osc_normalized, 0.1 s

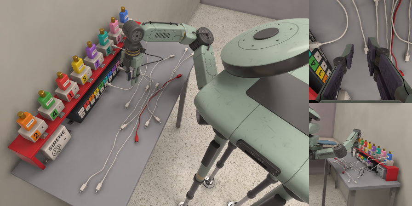R 597 137 123, -2 15 -99, -97 -22 -2, 25. Base. Camera -11 538 894, 45 -40 -80, -67 -74 0

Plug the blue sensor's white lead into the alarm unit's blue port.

[-0.042, 0.083, -0.089, -0.005, 0.006, 0.095, 0.15, 0.000, 0.000, 0.000]
